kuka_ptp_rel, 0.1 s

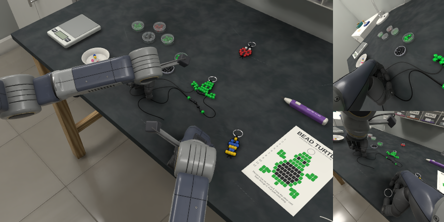R joints 30 21 -62 92 27 -59 26, 479 18 -1, -11 41 -91, 97 25 0, 21, tips 16 22 106, 17 72 107, 6 43 74, -10 40 66, -22 39 59. L joints 24 44 -62 72 -1 -97 91, 568 233 -5, 1 1 -100, -46 -89 -1, 0, tips 17 -34 105, 19 -53 106, 6 -43 74, -10 -40 66, -21 -39 60. Torso joints 512. Camera 130 -332 711, 45 49 -75, 71 -70 -4

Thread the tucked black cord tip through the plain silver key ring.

R: GRIP(21.4)
L: GRIP(0.4)
L: SET_thumb({thumb_x 0.0, thumb_y -2.0, thumb_z -1.2})
L: SET_index({index_x 0.1, index_y 1.9, index_z -1.3})
L: SET_middle({middle_x 0.1, middle_y 0.1, middle_z -3.1})
L: SET_ring({ring_x 0.0, ring_y 0.0, ring_z -2.0})
L: SET_little({little_x -0.3, little_y 0.0, little_z -3.7})
